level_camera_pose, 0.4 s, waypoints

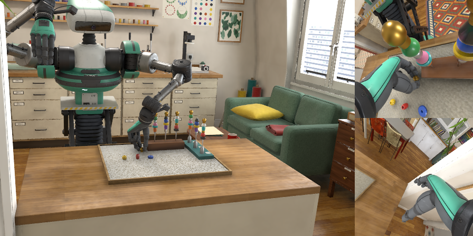R -437 139 1275, 0 100 0, 30 0 -95, 96, tips 15 -12 123, 21 106 124, 4 106 125, -13 107 122, -28 104 102. L -128 533 1517, 13 99 -12, 72 -17 -68, 16, tips 15 -31 124, 24 -63 125, 7 -62 125, -10 -40 66, -22 -39 60. Base. Camera 563, 1 25 97, 100 -5 0
R391535569500600500530500405096t500500500i500500500m500500500r500500500l500500500 L468633629513599488572483432016t500500500i500500500m500500500r500500500l500500500 B500500500

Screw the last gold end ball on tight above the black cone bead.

L468634629513599488572483432011i500508500m499502500
